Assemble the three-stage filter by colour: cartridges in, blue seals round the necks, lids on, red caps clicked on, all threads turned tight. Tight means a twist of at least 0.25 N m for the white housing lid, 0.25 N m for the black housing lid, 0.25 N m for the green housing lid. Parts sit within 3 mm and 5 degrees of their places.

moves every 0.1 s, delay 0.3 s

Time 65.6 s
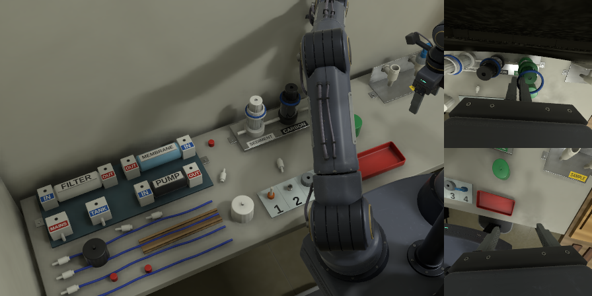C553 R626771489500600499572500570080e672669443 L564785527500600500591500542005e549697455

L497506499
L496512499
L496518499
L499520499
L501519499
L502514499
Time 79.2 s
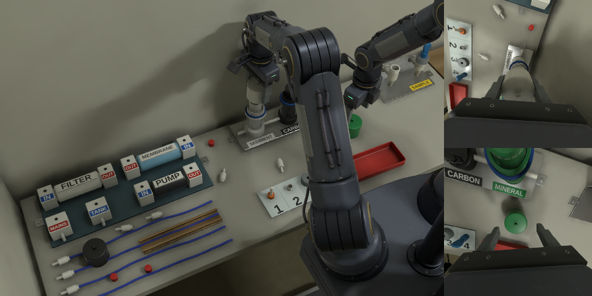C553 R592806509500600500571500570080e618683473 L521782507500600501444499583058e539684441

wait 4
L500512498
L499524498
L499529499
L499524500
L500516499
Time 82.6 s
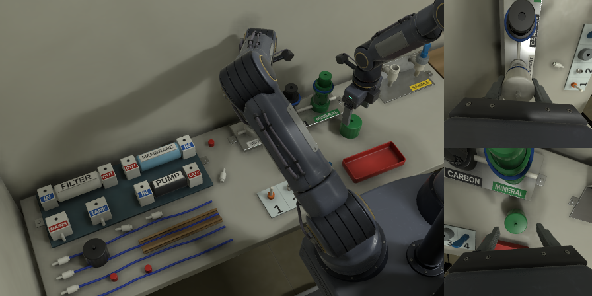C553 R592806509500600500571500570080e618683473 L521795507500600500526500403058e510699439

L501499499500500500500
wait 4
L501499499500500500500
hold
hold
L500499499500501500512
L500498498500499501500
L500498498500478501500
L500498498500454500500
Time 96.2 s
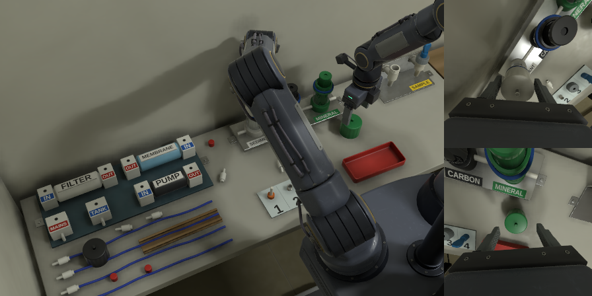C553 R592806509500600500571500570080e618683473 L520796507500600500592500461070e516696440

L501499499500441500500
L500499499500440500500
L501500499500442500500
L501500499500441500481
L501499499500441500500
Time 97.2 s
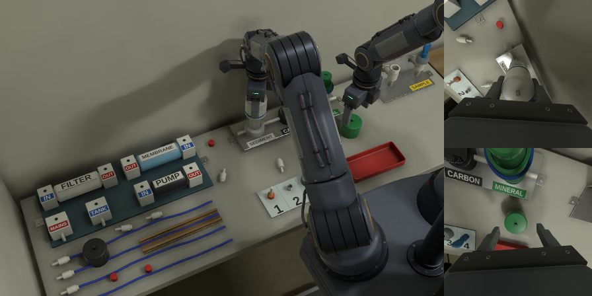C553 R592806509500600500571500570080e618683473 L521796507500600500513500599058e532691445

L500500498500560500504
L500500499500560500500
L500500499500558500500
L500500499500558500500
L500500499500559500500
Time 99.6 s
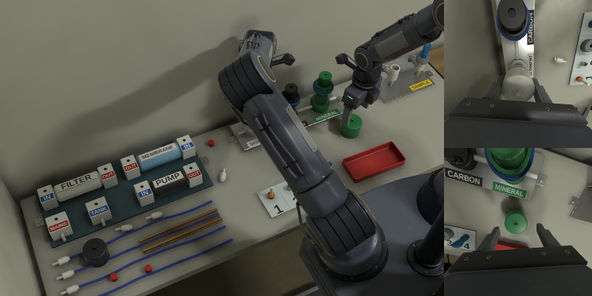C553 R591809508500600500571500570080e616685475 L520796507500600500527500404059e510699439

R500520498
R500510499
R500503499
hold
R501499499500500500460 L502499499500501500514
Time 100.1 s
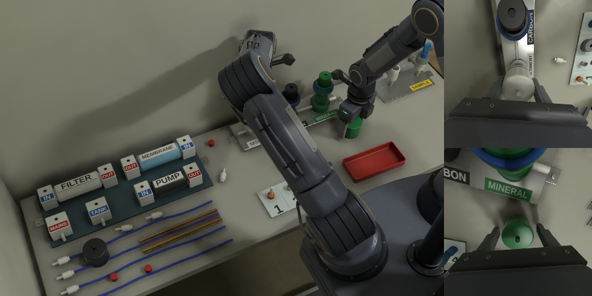C553 R591822508500600500571500570080e610693480 L520796507500600500527500404059e510699439

R501499499500500500460
R501499499500500500460
L502499499
R501500500500500500460
R500500500500500500490
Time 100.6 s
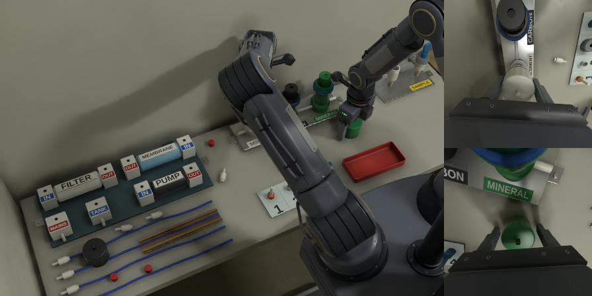C553 R591822508500600500571500570064e610693480 L521796507500600500526500403073e510699439

R500500500500500500490
R501500499500500500490
R501500499
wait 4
R501485499 L501484499
R501468499 L500468499
R500449500 L497451496500498500500
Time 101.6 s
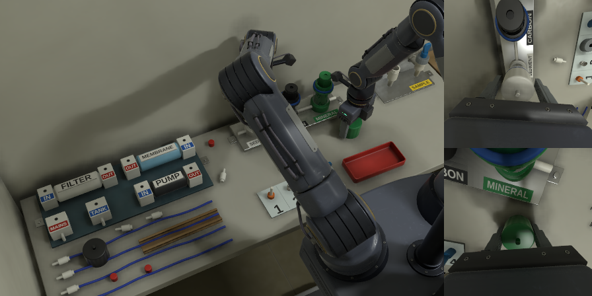C553 R591822508500600500571500570058e610693481 L521796507500600500526500403073e510699439

R499441501500498500500 L492448489500495500508
R494438506500488500500 L477462476500487500500e495481469
R489443512500477500500 L462484461500479500500e489484462
R485457517500469500500 L452500453500475500500
R483469519500465500500 L451504451500474500500
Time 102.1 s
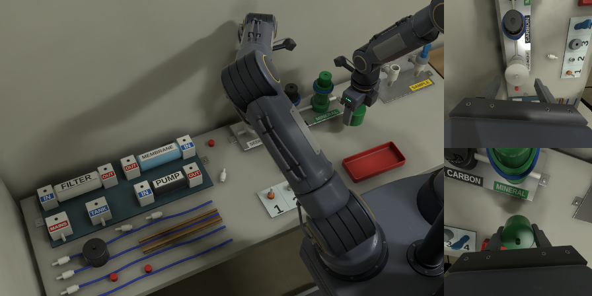C553 R590801508500600500569500572058e621679470 L518777504500600500530500405073e511690429

R482479520500463500500 L451505451500473500500
R482486520500463500500 L452505451500473500500
R482492520500463500500 L452505451500474500500
R483496520500463500500e492514517 L452505450499474500500
R483499518500464501500 L453504452499474500500
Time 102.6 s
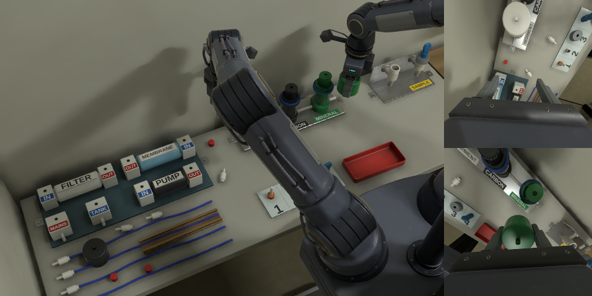C553 R582783517500600500519500598058e627679473 L494778481500600501569500427081e507684410

R484500517500466501500 L453504452500474500500
R488500514501473500500 L453506452500474500500
R492500511501479500500 L451508451500474501500
R495499506500488501500 L454512454500475501500
R499499503500494501500 L455516454500475500500
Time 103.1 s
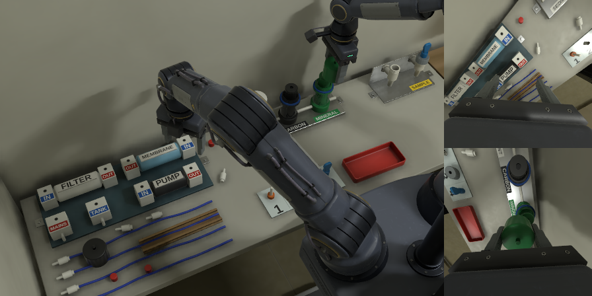C553 R573782527500600500457501591058e624686481 L469780457500600500594500467081e505682398

L455520454500475500500
L456521455500476500500
R501499499 L456522454499475500500
L455521454499475501500
L457521456500476501500
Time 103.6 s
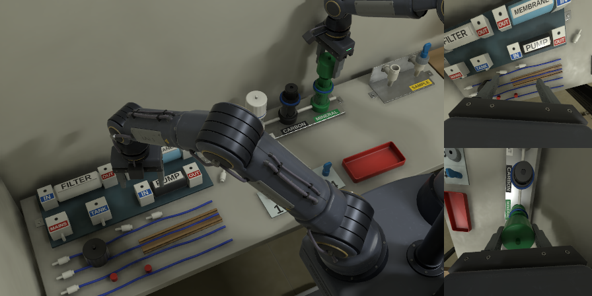C553 R571782530500600500444500583058e623688483 L442790431500600501599499515081e498689395

L461521460500478501500
L470522468500483501500
L481521480500490501500
L491515490500495500500
L498507497
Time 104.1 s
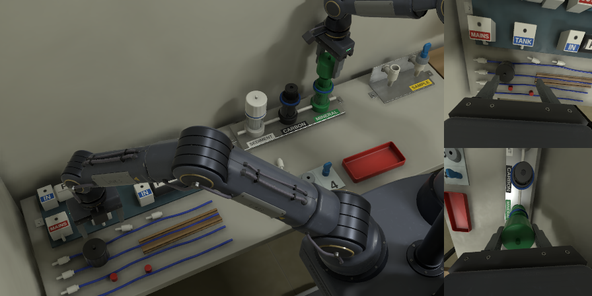C553 R571782530500600500444500583058e623688483 L422800411500600500586500551081e486703393

L501502500
L502501500500500501500
hold
hold
hold
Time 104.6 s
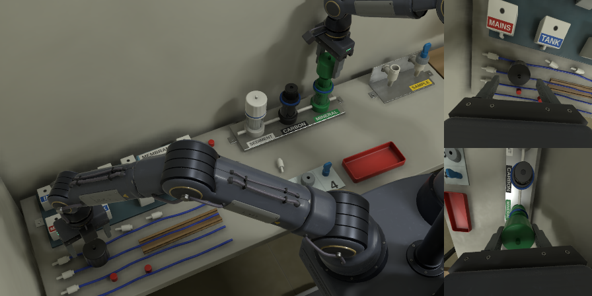C553 R571782530500600500444500583058e623688483 L418806408500600500583500556081e484707393

hold
hold
L501498500
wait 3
R501512500
R501524501
R501529501
R501523501500500500500
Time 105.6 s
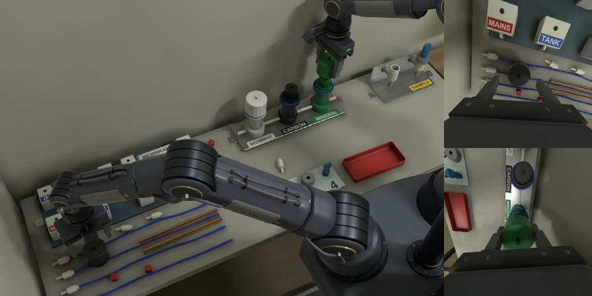C553 R571783530500600500444500583058e623688483 L418806408500600500583500556081e484706393

R502515500
R501507500
R501503499
R501503499
R501504500
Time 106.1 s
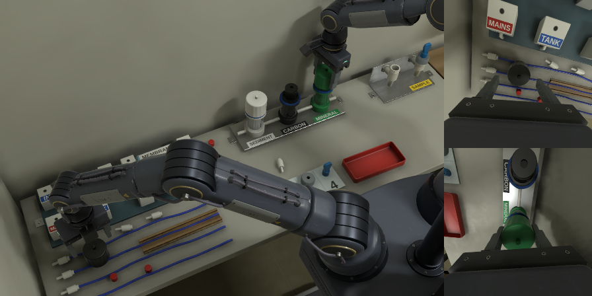C553 R571794530500600500444500583058e620693487 L418806408500600500583500556081e484706393

R501506500500504500500
R501506500500524500500
R501505499500546500500
R501505499500558500500
R501504500500561500500e480500487
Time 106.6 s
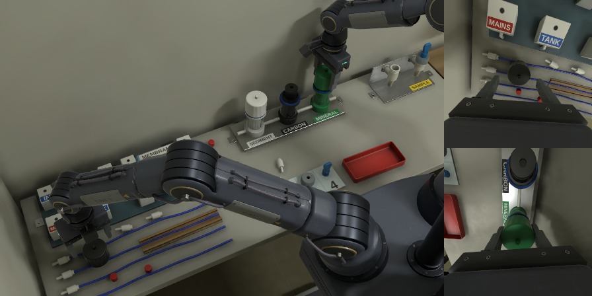C553 R571794530500600500455500589058e619693486 L418806408500600500583500556081e484707393

R501504500500563500500
R501503500500563500500
R501502500500562500500
R501502500500562500500
R501501500500563500500
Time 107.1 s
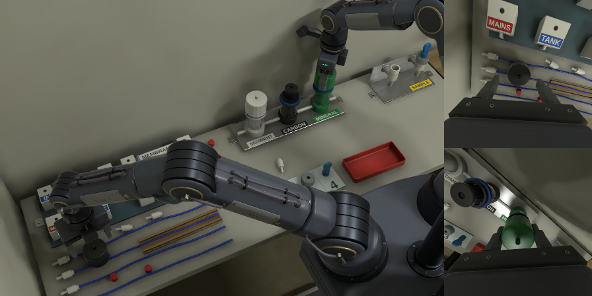C553 R571795530500600500555500584058e611692480 L418806408500600500583500556081e484707393

R501501500500563500500
R501500501500563500500e478506485
R501499501500562500500
R501499501500562500500
R502498501500563500500
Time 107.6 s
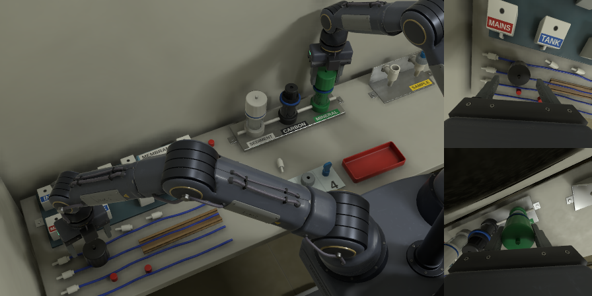C553 R570795530500600500600500490058e602693473 L418806408500600500583500556081e484707393

R502498501500563500500
R502497501500559500500
R502497501500539500500
hold
hold
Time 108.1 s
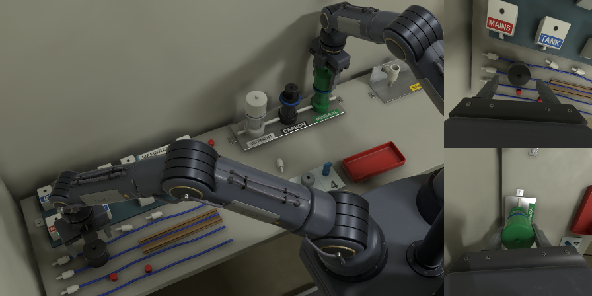C553 R570795530500600500540500408058e594696466 L418806408500600500583500556081e484706393

hold
R501499499
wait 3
R502498500500502500512
R503498500500500500500
R503498500500479500500
R503498500500454500500
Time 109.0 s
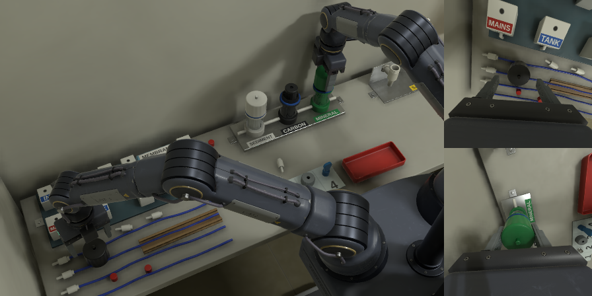C553 R570795530500600500526500403058e592697466 L418806408500600500583500556081e484706393

R502498500500441500500
R501499500500438500500
R501499500500437500500 L501499500
R501499500500438500500
R501499500500438500500e514498512
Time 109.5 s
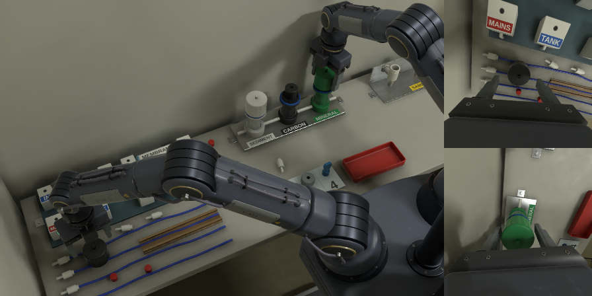C553 R571795530500600500577500436070e599693470 L418806408500600500583500556081e484706393

R501500499500437500500
R501500499500437500500
R502499499500437500500
R502499499500439500500
R501499499500439500500
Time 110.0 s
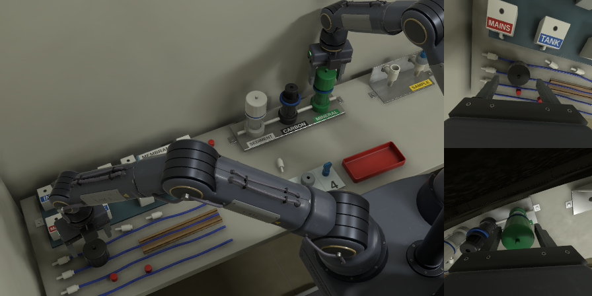C553 R570795530500600500591500540070e608692477 L418806408500600500583500556081e484707393

R501500500500439500500
R501499500500439500481
R502500499500438500500e512504512
R501499499500445500500
R501500499500486500500
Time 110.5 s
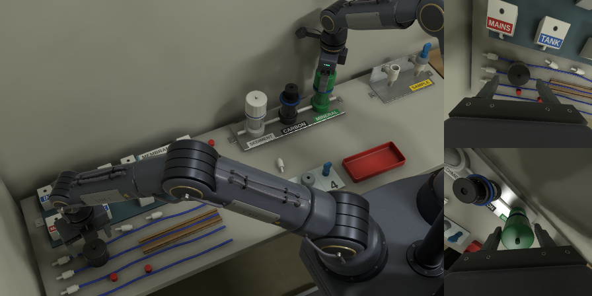C553 R571795530500600500507500600070e617692484 L418806408500600500583500556081e484707393

R501499500500531500500
R501500500500557500500
R501500500500561500500
R501500500500563500500
R502500500500562500504
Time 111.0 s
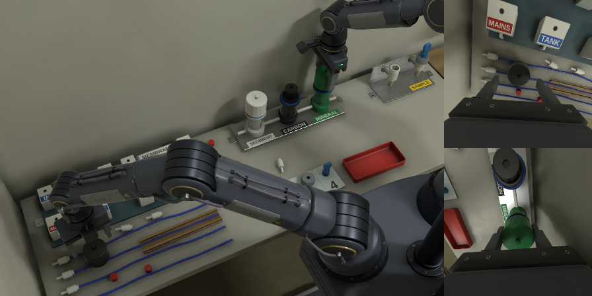C553 R571795530500600500482500598058e616692484 L418806408500600500583500556081e484707393

R502500500500561500500e481501486
R502500500500561500500
R502500500500562500500
R502500500500562500500
R502500500500563500500
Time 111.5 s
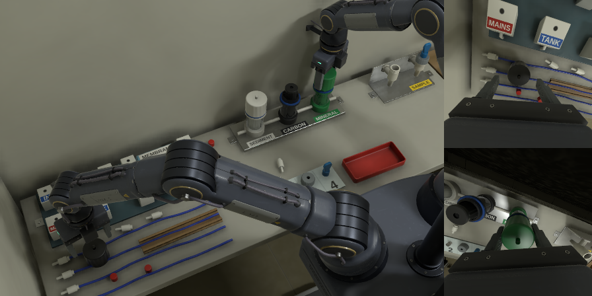C553 R571795530500600500579500562058e608692477 L418806408500600500583500556081e484707393

R502500500500561500500
R502500500500561500500
R502500500500561499500e479509486
R502500500500561499500
R502499500500557499500
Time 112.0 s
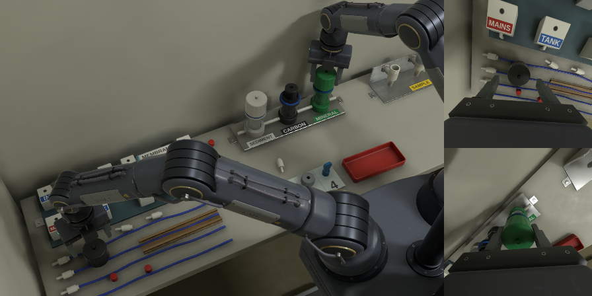C553 R570795530500600500591500458058e599694471 L418806408500600500583500556081e484706393

R502499500500538499500
R502499500500515499500
hold
R502499500500500500500
hold
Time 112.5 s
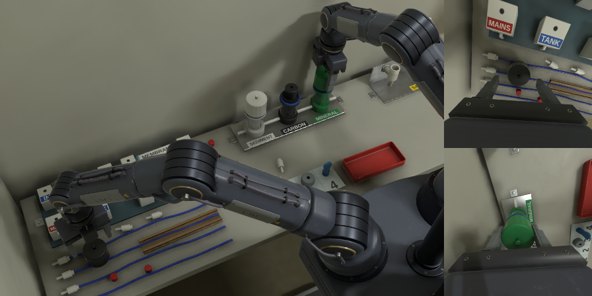C553 R570795530500600500526500404058e593697466 L418806408500600500583500556081e484706393

hold
R502499500500501500512
R502499500500499500500
R502499500500478500500
R502499500500454500500
R502499500500439500500
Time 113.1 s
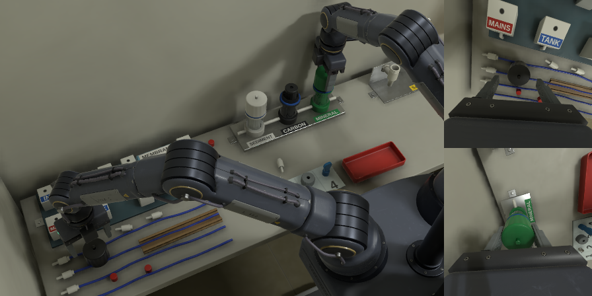C553 R570795530500600500525500403058e593697466 L418806408500600500583500556081e484706393

R501499500500438500500e514495512
R501500499500438500500
R501500499500439500500
R502499499500437500500
R501499499500438500500
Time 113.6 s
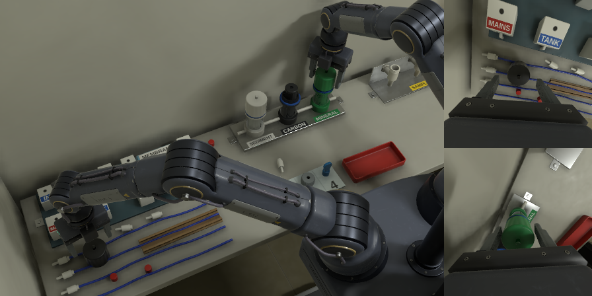C553 R571795530500600500597500476070e600693472 L418806408500600500583500556081e484706393

R501499499500438500500
R501500500500439500500
R501499500500438500500
R501499499500439500500e513502512
R501499499500438500500
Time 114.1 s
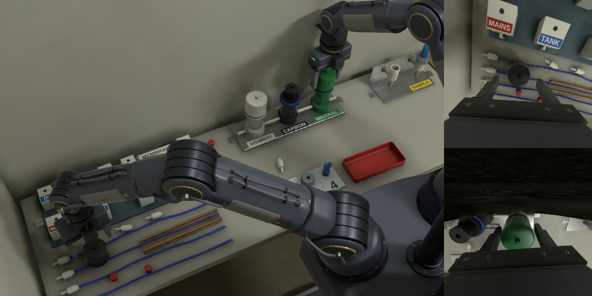C553 R571795530500600500573500568070e610692479 L418806408500600500583500556081e484706393

R502500499499438500481
R502500500499439500500
R501499500500446500500
R501499499500486501500
R501499499500531500500
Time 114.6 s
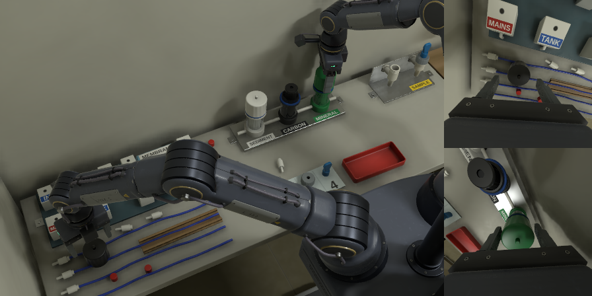C553 R571795530500600500464501593070e618693485 L418806408500600500583500556081e484707393

R501500500501557500500e482497487
R501500500501562500500
R501500500500562500500
R501500500501561500500
R501500500501561500500
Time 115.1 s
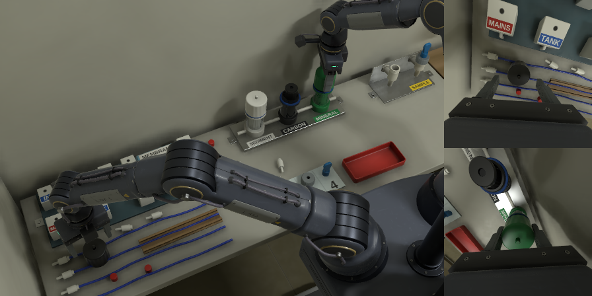C553 R571795530500600500516500599058e615692483 L418806408500600500583500556081e484706393

R501500501500561500500
R501500501500561500500e479504485
R502500501501562499500
R502500501500562499500
R502500501500562499500
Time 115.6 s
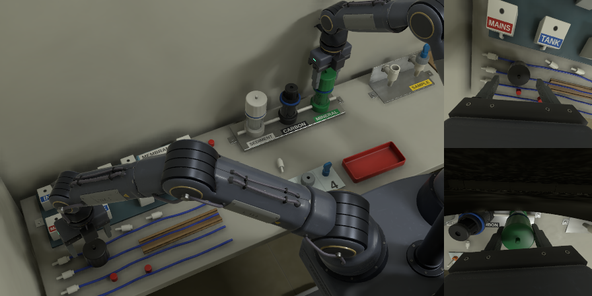C553 R571795530499600500594501533058e606692476 L418806408500600500583500556081e484707393

R502500501500562499500
R502500501500562499500
R502500501500562499500
R503500501500558499512
R503499501500539499500
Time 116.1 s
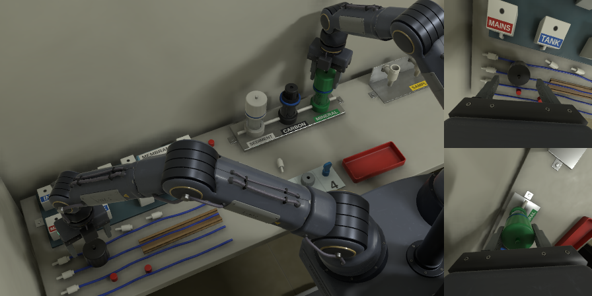C553 R570795530499600500573501431058e597695469 L418806408500600500583500556081e484706393

R503499500500514499500
R503499500500480499500
R503499500500454499500e509496509
R501499500500441500500
R501500499500438500500
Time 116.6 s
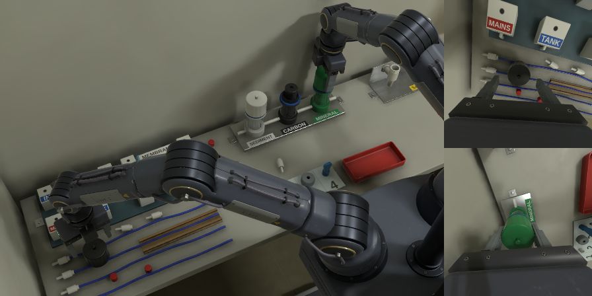C553 R571795530500600500535500406070e594696467 L418806408500600500583500556081e484706393

R501500499500437500500
R502499499500437500500
R502499500500439500500
R501499499500439500500e513499512
R501499500500438500500
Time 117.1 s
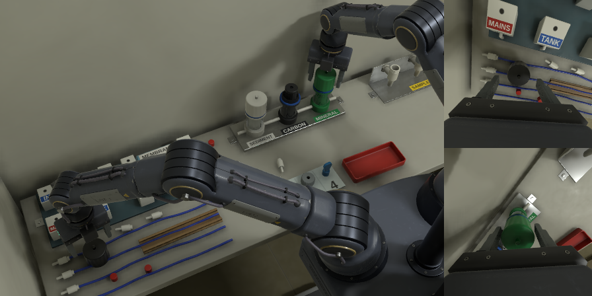C553 R571795530500600500599500487070e603693473 L418806408500600500583500556081e484706393

R501499499500439500500
R502500500500438500500
R501500499500438500500
R501500499500437500500
R501499500500438500481
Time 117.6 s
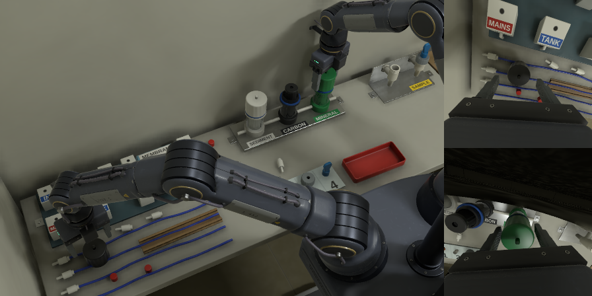C553 R571795530500600500558500582070e611692480 L418806408500600500583500556081e484706393

R502499500500439500500
R502499499500442500500
R501499499500463500500
hold
hold
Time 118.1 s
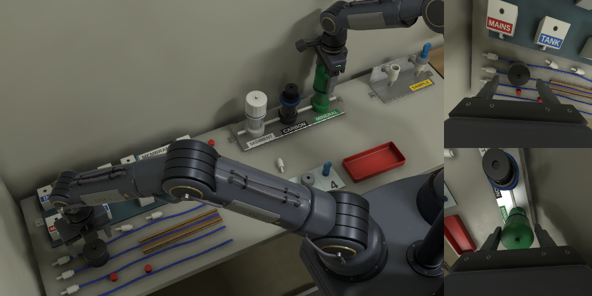C553 R571795530500600500448500586058e620693487 L418806408500600500583500556081e484706393

hold
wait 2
R501500500500524500500e491499494
R501500500500548500500
R501500500500560500500
R501500500500563500500
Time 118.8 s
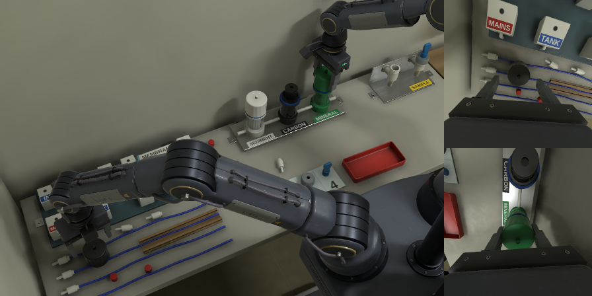C553 R571795530500600500445500584058e619693487 L418806408500600500583500556081e484707393

R501500500500563500500
R501500500500563500500
R501500500500562500500e480501486
R501500501500563500500
R501500501500562500500
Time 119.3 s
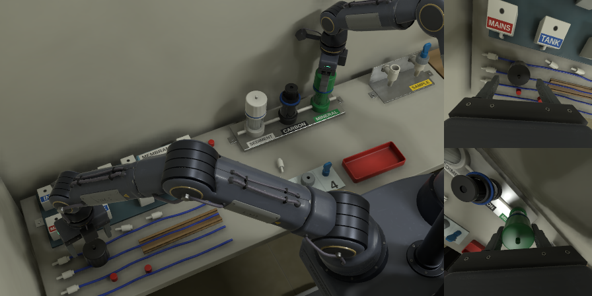C553 R571796530500600500545500589058e612692481 L418806408500600500583500556081e484707393

R501500501500562500500
R502500501500563500500
R502500501500562500500
R502500501500563499500
R502500501500562499500e478510485
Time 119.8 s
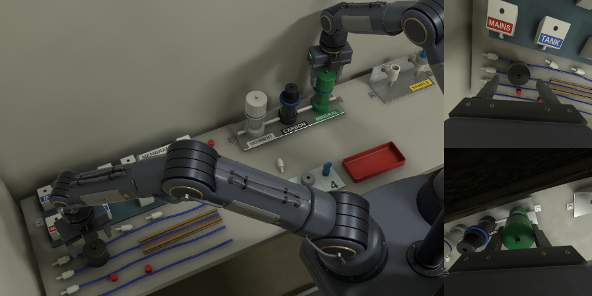C553 R570796530500600500600500491058e603693474 L418806408500600500583500556081e484706393

R502500501500562499500
R502500501500558499512
R503500501500540499500
R503499501500515499500
R503499500500483499500
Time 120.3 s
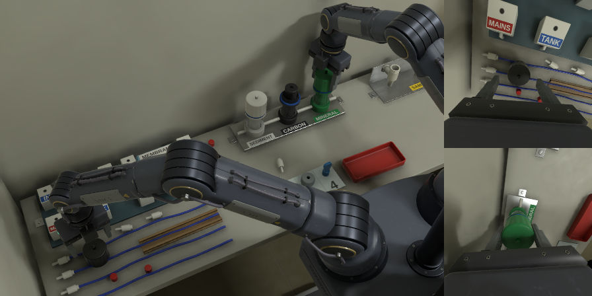C553 R570796530499600500548500412058e594696467 L418806408500600500583500556081e484706393

R502500499500458499500
R501500499500444500500
R501499500500441500500
R501499499500440500500
R501499499500441500500e514496512
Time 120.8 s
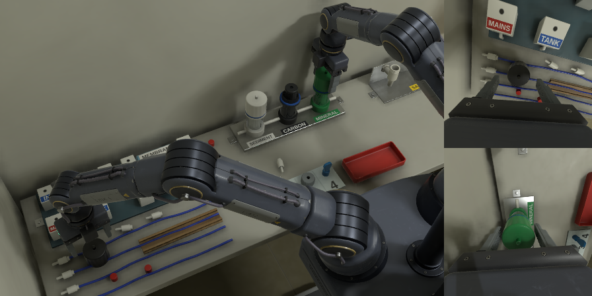C553 R571796530500600500559500420070e596695469 L418806408500600500583500556081e484706393

R502500499499442500500
R502499500499441500500
R502499500500441500500
R501499499500442500500
R501500499500441500500
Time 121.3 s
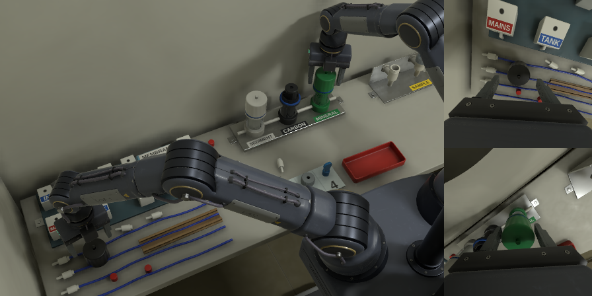C553 R571796530500600500599500512070e605693476 L418806408500600500583500556081e484706393

R501499500500440501481e514501512
R501499500500441501500
R501499499500449500500
R501499499500487500500
R501500499500530500500
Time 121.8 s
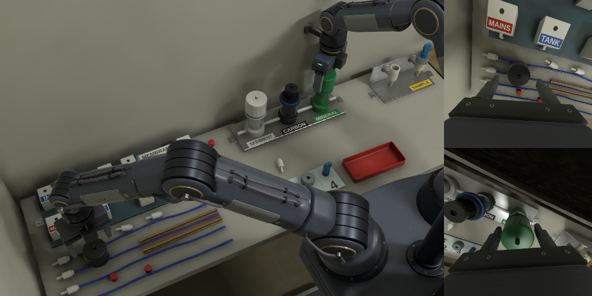C553 R571796530500600500540500592070e613692482 L418806408500600500583500556081e484707393

R501500499500553500500
R501500499500557500500
R502499500500558500500
R502500500500559500500
R502500500500559500500e480504486
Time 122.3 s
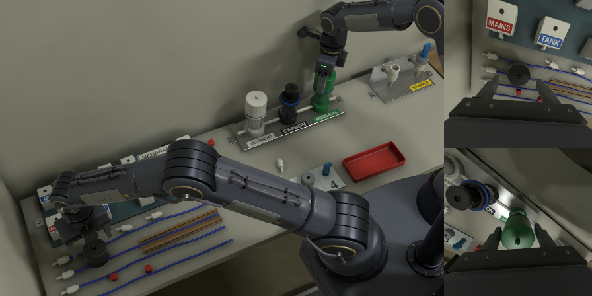C553 R570796530500600500556500583063e610692480 L418806408500600500583500556081e484706393

R502500500500559500500
R502500500500559500500
R502500500500558500500
R502500500500558499500
R502500500500558499500
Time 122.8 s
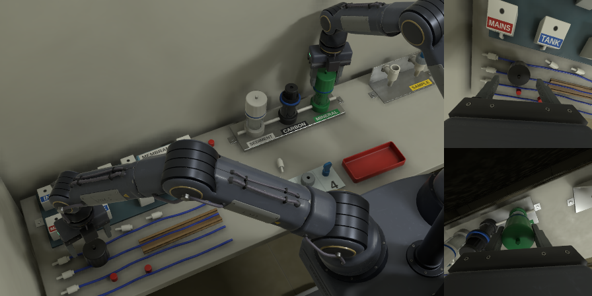C553 R570796530500600500599500483058e602693473 L418806408500600500583500556081e484706393

R502500500500557499500
R502500500500555499500
R502499500500535499500
R502499500500515499500
hold
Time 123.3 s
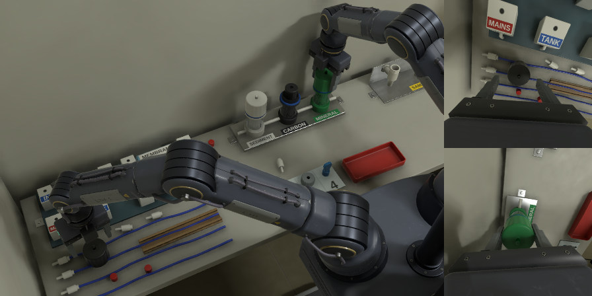C553 R570796530499600500546500411058e594696467 L418806408500600500583500556081e484706393

hold
L502509500
L502520500
L502531500
L501532500
